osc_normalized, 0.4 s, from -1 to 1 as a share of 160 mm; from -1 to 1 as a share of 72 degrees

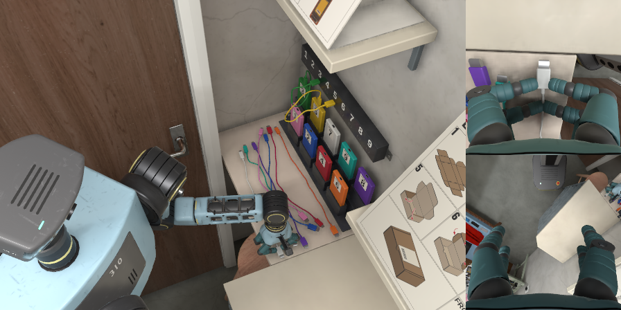R 330 -83 565, 0 0 -100, 0 100 0, 112, tips 19 -66 131, 19 66 131, -19 66 131, -19 -66 131. L 252 419 -11, 2 -1 -100, -63 -78 -1, 9, tips 19 12 106, 19 -13 106, -19 -6 106, -19 5 106. Base. Camera 502 -124 1240, -34 50 -80, 87 49 -6

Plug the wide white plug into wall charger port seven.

[0.002, 0.002, 0.000, 0.000, 0.000, 0.000, -1.00, 0.000, 0.000, 0.000, 0.000, 0.000, 0.000, 0.000, 0.000, 0.000, 0.000, 0.000, 0.000, 0.000, 0.003, 0.075, 0.000, 0.000, 0.000, 1.00, 0.000, -0.001, 0.006, 0.000, -0.003, 0.008, 0.000, 0.000, 0.008, 0.000, -0.001, 0.008, 0.000, 0.000, 0.000]
